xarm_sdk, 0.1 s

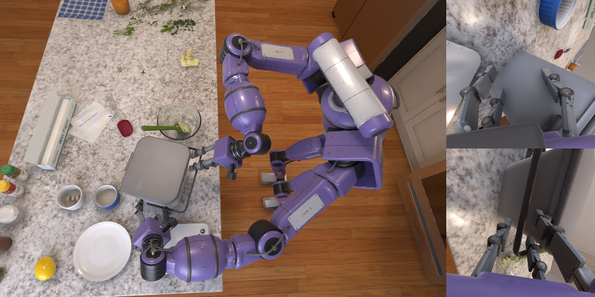R 587 153 1074, 73 1 -68, 68 -18 72, 35. L 761 303 999, 21 -70 -68, 70 -38 61, 80. Camera 574 467 1940, -8 -40 -91, -100 3 7
right.set_servo_cartesian([586.6, 152.9, 1073.7, 133.7, -8.0, 83.5])
right.set_gripper_position(232)
left.set_servo_cartesian([761.0, 303.2, 999.4, 137.9, 24.2, 41.3])
left.set_gripper_position(528)

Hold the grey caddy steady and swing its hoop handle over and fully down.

right.set_servo_cartesian([585.5, 152.9, 1073.7, 133.7, -8.0, 83.6])
right.set_gripper_position(79)
left.set_servo_cartesian([761.1, 302.1, 999.4, 137.8, 24.2, 41.3])
